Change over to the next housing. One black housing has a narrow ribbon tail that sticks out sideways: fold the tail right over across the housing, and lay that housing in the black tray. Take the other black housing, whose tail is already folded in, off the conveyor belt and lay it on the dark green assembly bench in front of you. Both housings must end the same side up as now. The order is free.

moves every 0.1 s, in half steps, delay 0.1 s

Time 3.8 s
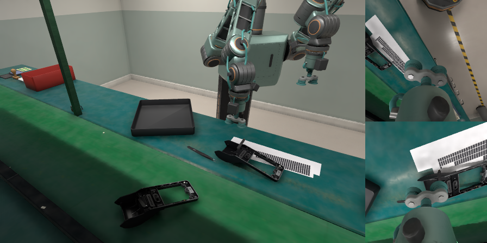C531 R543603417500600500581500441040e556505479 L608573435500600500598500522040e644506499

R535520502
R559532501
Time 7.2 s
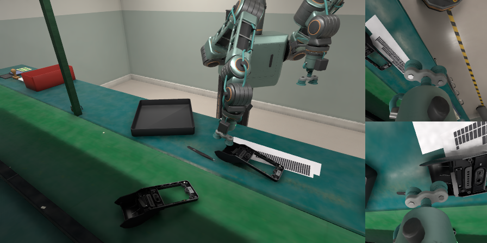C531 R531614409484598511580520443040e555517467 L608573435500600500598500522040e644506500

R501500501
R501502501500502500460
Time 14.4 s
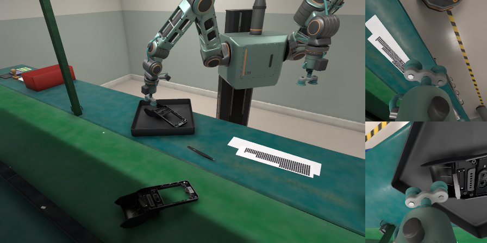C531 R453612493482598513574522436040e512503480 L608573435500600500598500522040e644506499

R499444442490474515500e565480509
R499474417490472515500
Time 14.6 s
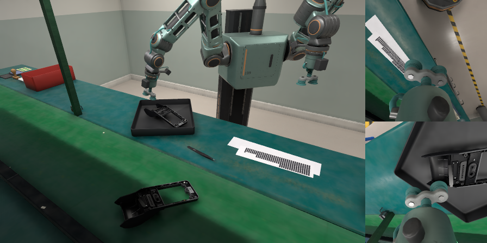C531 R453604488476597508578524442040e520499482 L608573435500600500598500522040e644506500

R498494401490472515500
R498502395490474515500
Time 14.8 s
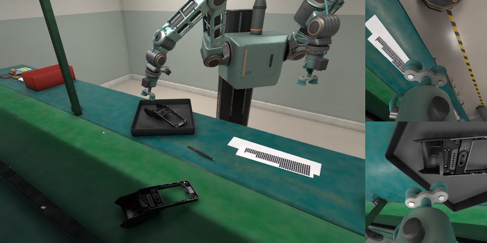C531 R454602478470595502582527450040e525498482 L608573435500600500598500522040e644506499

R498504392489474514500
R498504392489472514500
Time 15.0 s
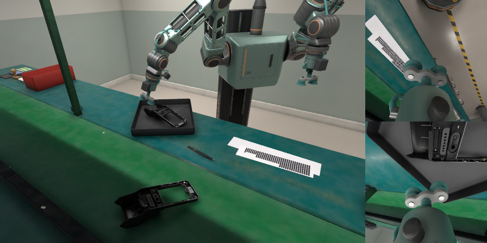C531 R453603467465593495585530457040e528500479 L608573435500600500598500522040e644506500

R500504394489472514500
R500506394489474514500
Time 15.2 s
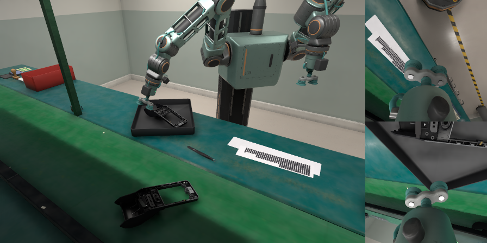C531 R453603455461591487588533465040e530503476 L608573435500600500598500522040e644506500

R498506392487474515500
R498506392489472517500e512536466
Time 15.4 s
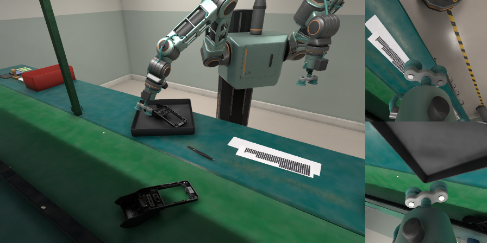C531 R453604443458588480589536472040e531506473 L608573435500600500598500522040e644506500

R498504392490472515500e509538466 L500500500
R498504392489474514500e503538469
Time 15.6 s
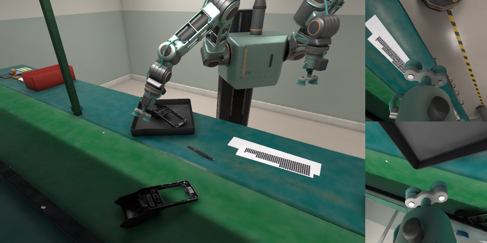C531 R453604431455585472589541480040e533509470 L608573435500600500598500522040e644506500

R498506392487474515500
R497506394487472515500
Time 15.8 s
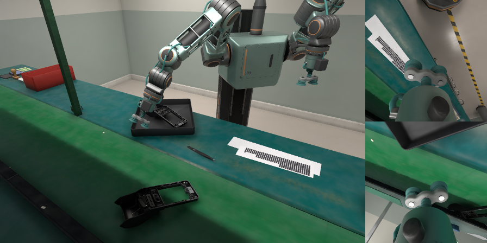C531 R454605419453581464588545487040e533514466 L608573435500600500598500522040e644506500

R497504394489472514500
R497504394489474514500
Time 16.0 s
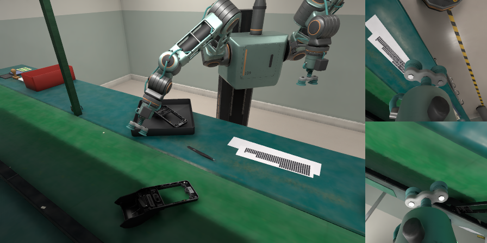C531 R453605408453577456587549494040e533518463 L608573435500600500598500522040e644506500

R498504392487474515500
R498504392489472517500
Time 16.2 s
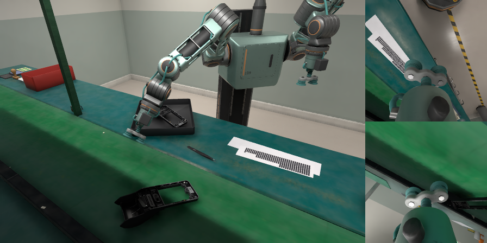C531 R453606396454573449584554501040e531523460 L608573435500600500598500522040e644506500

R498504392489472517500
R497506394489474514500
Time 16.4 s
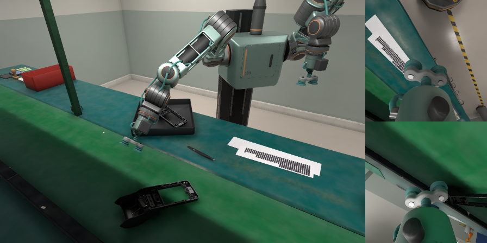C531 R454606384455568442580559507040e529528457 L608573435500600500598500522040e644506500

R497506394489474514500
R497504394487472515500
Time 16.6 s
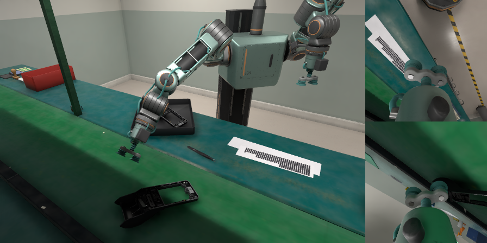C531 R454607372458563435576563512040e526534454 L608573435500600500598500522040e644506500

R495504395487472515500
R495504401489474514500
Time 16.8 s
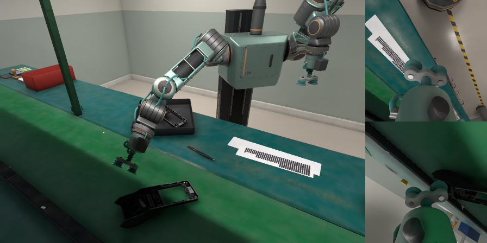C531 R454607361462558428571568517040e522542452 L608573435500600500598500522040e644506500

R497504417490478513500
R496502439491484508500
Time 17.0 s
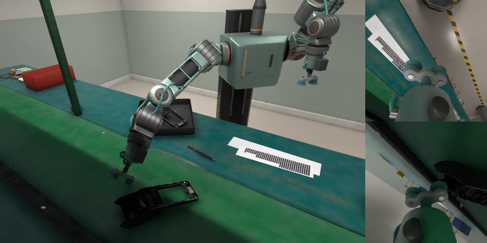C531 R454608350466554423566572521040e516551450 L608573435500600500598500522040e644506500

R496500465494490506500
R497498486
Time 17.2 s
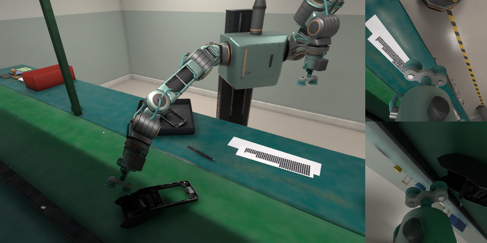C531 R454608344468551420563574523040e510558450 L608573435500600500598500522040e644506500

hold
hold
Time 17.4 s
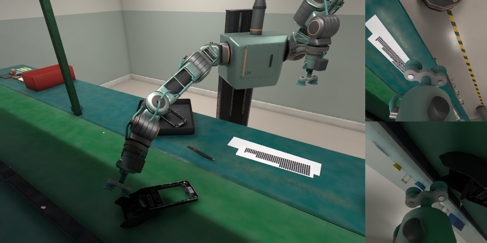C531 R454608343469550419562575523040e508561451 L608573435500600500598500522040e644506500

hold
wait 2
R499498501
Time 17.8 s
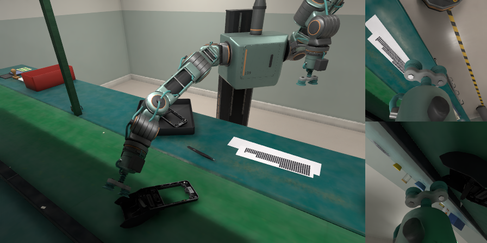C531 R453608343469550419562575523040e508561451 L608573435500600500598500522040e644506500

hold
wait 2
R504516496
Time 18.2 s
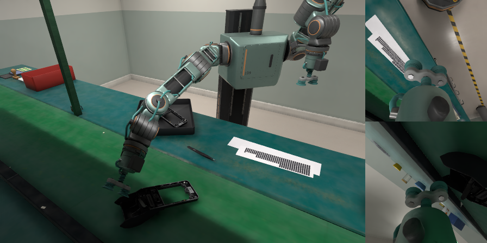C531 R453608343469550419562575523040e508561451 L608573435500600500598500522040e644506500

R509536494499498499500
R507554496
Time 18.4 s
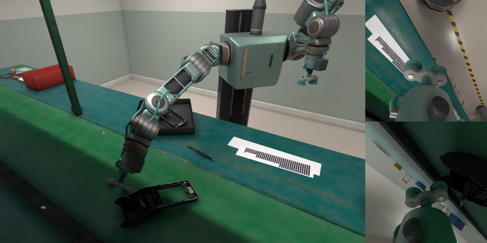C531 R454609343469550419562575523040e508562451 L608573435500600500598500522040e644506500

R504558501501500499500
R506544514507506496500
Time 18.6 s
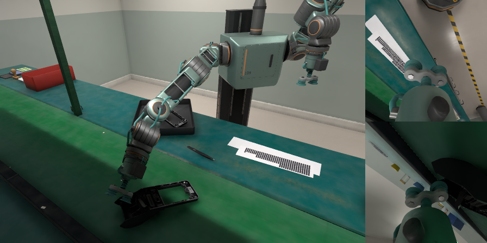C531 R454615342470550419562575523040e507566451 L608573435500600500598500522040e644506500

R510522524511514492500
R514506528514520486500
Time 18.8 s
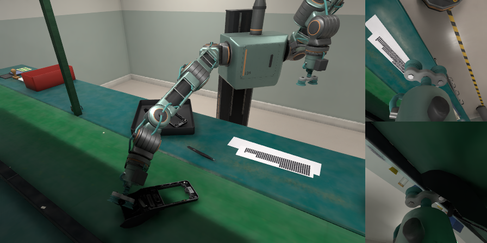C531 R454620344469552421564573524040e508568450 L608573435500600500598500522040e644506500

R512504533520524483500
R511506534521526482500
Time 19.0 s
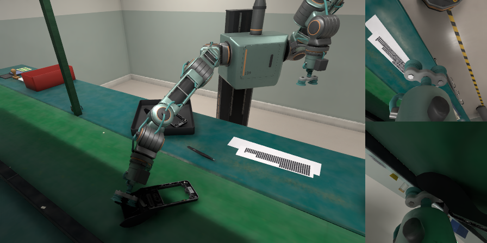C531 R456621347466558426569569522040e511565450 L608573435500600500598500522040e644506500

R510508535521526482500
R512506535521526482500
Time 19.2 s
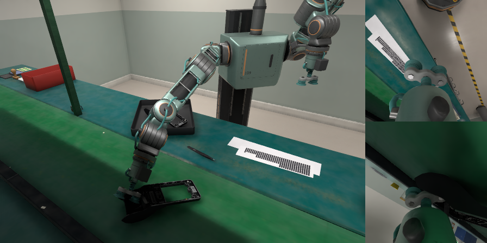C531 R457622350463566434575562520040e512561449 L608573435500600500598500522040e644506500

R514504534521526482500
R512506533521526482500
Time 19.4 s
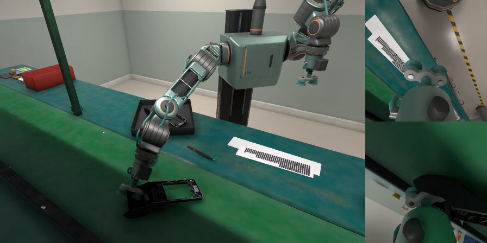C531 R458623354462573443581555517040e513558449 L608573435500600500598500522040e644506499

R511506534521526482500
R511506534521524482500
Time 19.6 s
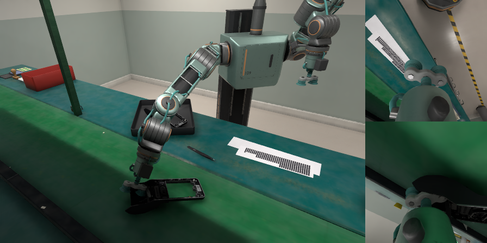C531 R460623358463580453587548513040e513557450 L608573435500600500598500522040e644506500

R511506534521524482500
R510506535520524483500
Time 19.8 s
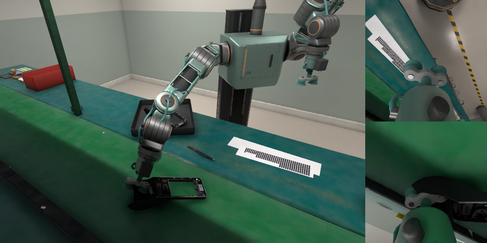C531 R461624362464586463591541509040e511556450 L608573435500600500598500522040e644506500

R510506533519522485500
R505502520511512492500
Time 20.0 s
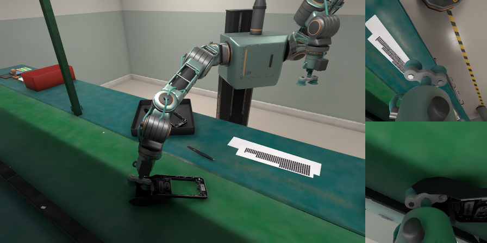C531 R462625366467590473594535503040e510557451 L608573435500600500598500522040e644506499

hold
hold
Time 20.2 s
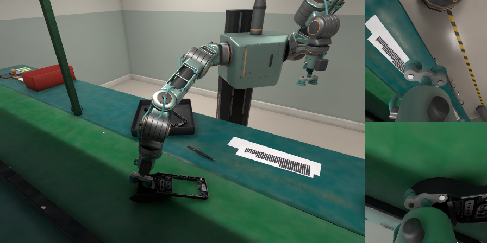C531 R462625368469593479595531500040e508557451 L608573435500600500598500522040e644506500

hold
hold
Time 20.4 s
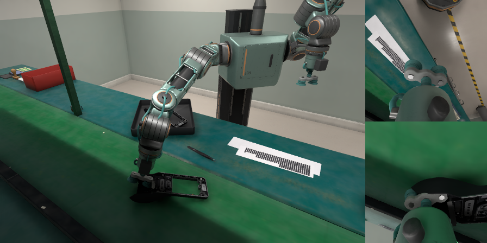C531 R462625368469593479595531500040e508557451 L608573435500600500598500522040e644506500

hold
R501502501
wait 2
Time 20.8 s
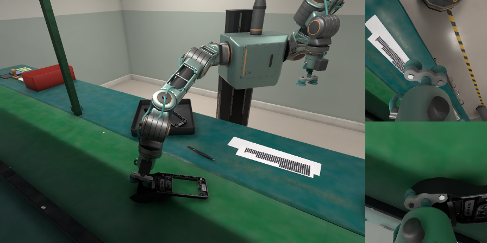C531 R463625368469593479595531500040e508557451 L608573435500600500598500522040e644506499

hold
R492498489501496510460
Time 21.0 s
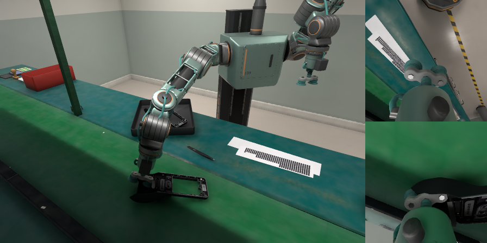C531 R463625368469593479595531500040e509557451 L608573435500600500598500522040e644506500

R483498480501494518500
R486504483500494514500
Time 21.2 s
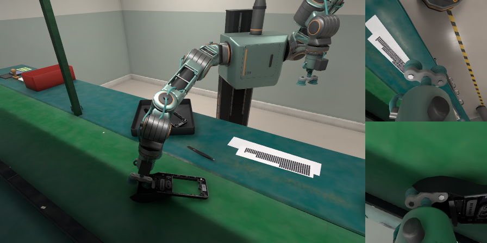C531 R461625367465591479593536501040e509558451 L608573435500600500598500522040e644506500

R490510490
R494514494
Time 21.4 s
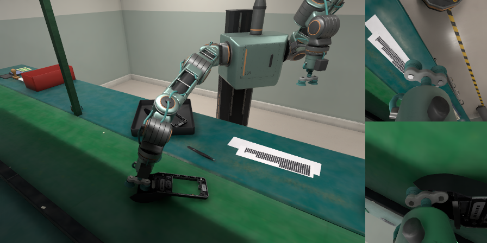C531 R460626365462590478592540503000e508562450 L608573435500600500598500522040e644506500

R496516496
R497510497
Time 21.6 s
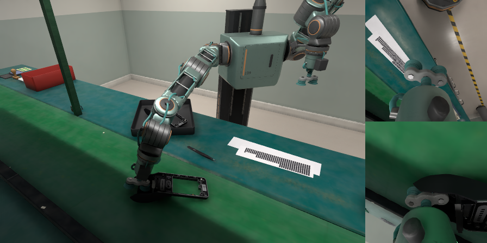C531 R459627365462590478592540503000e507565451 L608573435500600500598500522040e644506500

R499506499
hold
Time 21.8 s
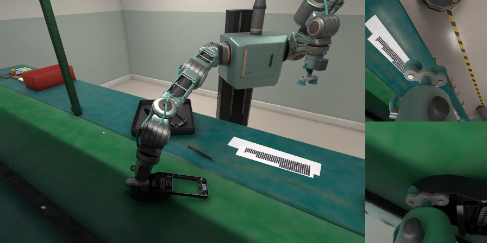C531 R459627365464591479592538503000e505567451 L608573435500600500598500522040e644506499

hold
R497486497
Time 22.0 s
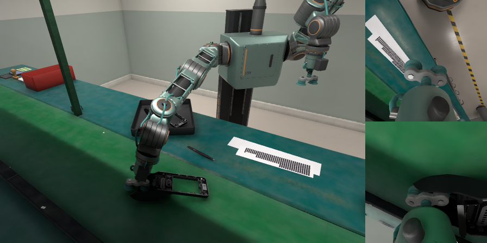C531 R459627365465591479593537503000e504568451 L608573435500600500598500522040e644506499

R499464499500502508500
R507438504500516508500
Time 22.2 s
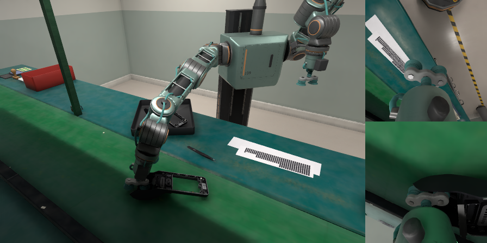C531 R459625365464591479593537503000e504567451 L608573435500600500598500522040e644506499

R514426517500530508500
R529440538500534506500
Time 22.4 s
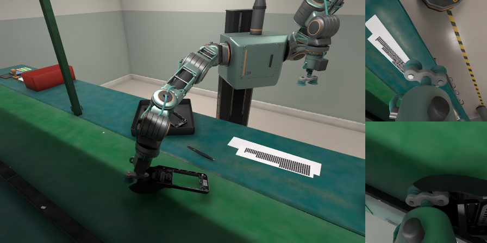C531 R460618366462591481593538496000e506562451 L608573435500600500598500522040e644506500

R542462563501536504500
R551478581501538504500
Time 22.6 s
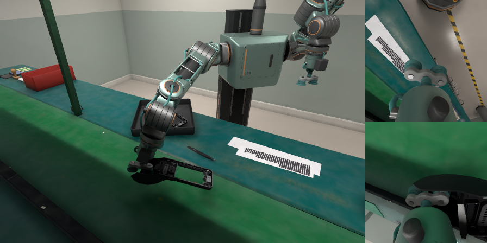C531 R464613371461591486592537485000e512551451 L608573435500600500598500522040e644506500

R558490591504538504500
R561498594504536504500e585434521
